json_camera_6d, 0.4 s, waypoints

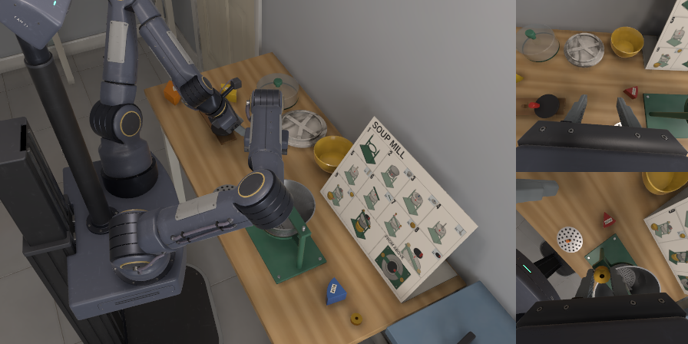R 22 -17 1348, 0 65 76, 99 8 -7, 28. L -45 -134 1490, 53 36 77, 39 70 -60, 54. Base. Camera 1225, 0 -65 -76
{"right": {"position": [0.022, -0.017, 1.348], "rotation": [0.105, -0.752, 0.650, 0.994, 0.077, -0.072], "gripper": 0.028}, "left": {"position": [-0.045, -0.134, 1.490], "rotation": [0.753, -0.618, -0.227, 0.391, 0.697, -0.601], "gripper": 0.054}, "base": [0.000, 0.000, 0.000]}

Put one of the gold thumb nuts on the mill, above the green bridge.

{"right": {"position": [0.023, -0.012, 1.353], "rotation": [0.114, -0.749, 0.652, 0.994, 0.086, -0.074], "gripper": 0.054}, "left": {"position": [-0.045, -0.134, 1.491], "rotation": [0.759, -0.608, -0.233, 0.377, 0.702, -0.604], "gripper": 0.054}, "base": [0.000, 0.000, 0.000]}
